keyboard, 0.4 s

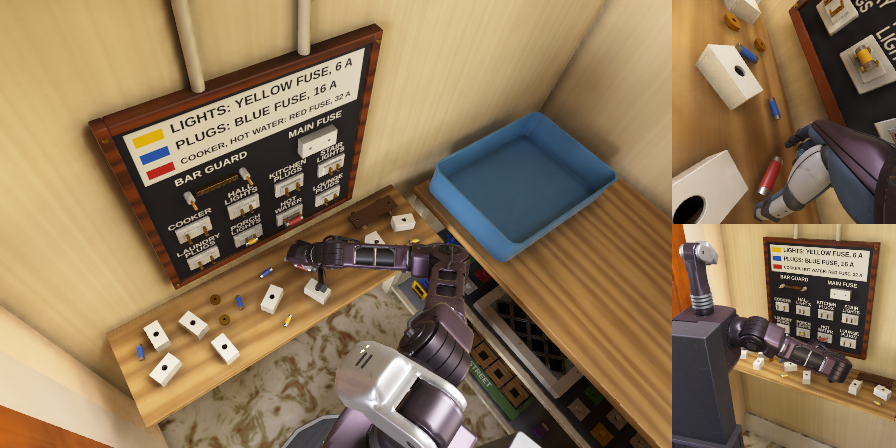R -10 1083 578, 8 97 25, -95 0 32, 51, tips 13 -4 104, 13 83 105, 5 37 62, -8 34 55, -18 32 50. Base. Camera 1906, 7 83 55, 100 -8 0

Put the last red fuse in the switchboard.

> r25 w1
